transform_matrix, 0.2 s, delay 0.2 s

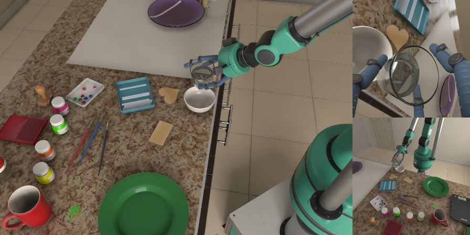R 545 295 128, 66 39 -64, 27 68 69, 94. Camera -124 759 864, 55 -31 -77, -50 -86 -2
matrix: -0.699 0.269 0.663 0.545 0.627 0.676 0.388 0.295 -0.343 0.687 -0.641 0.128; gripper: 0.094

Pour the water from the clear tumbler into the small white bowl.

matrix: -0.695 0.271 0.666 0.546 0.625 0.685 0.374 0.289 -0.355 0.676 -0.645 0.127; gripper: 0.074
